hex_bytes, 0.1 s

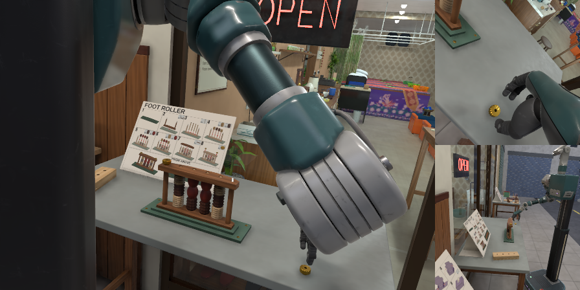R 259 442 676, 0 100 -1, 14 1 99, 44, tips 14 17 124, 23 76 126, 6 77 125, -10 40 66, -21 39 60. Base. Camera 504, 3 28 96, 100 -9 0

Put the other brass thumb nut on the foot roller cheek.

7FD7FC7FE800800800893800800800800800800800800800800800800800800800800800800
